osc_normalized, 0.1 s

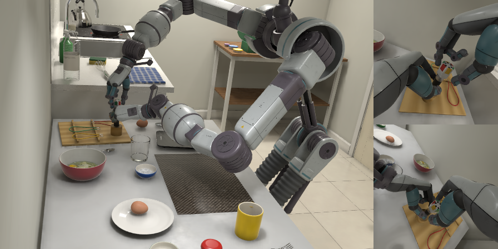R 731 -185 162, -1 0 -100, 72 69 0, 29, tips 21 24 153, 22 92 155, 9 54 93. L 732 -178 94, 29 -77 -57, -94 -35 0, 8, tips 22 -37 153, 24 -74 155, 9 -56 78. Base. Camera 853 1611 808, -23 -90 -37, -97 20 11

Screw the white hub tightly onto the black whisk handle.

[0.005, -0.002, 0.000, -0.005, -0.002, 0.128, 0.51, 0.000, 0.000, 0.000, 0.000, 0.000, 0.000, 0.000, 0.000, 0.000, 0.000, 0.000, 0.000, 0.000, 0.000, 0.000, 1.00, 0.000, 0.000, 0.000, 0.000, 0.000, 0.000, 0.000, 0.000, 0.000, 0.000, 0.000, 0.000]
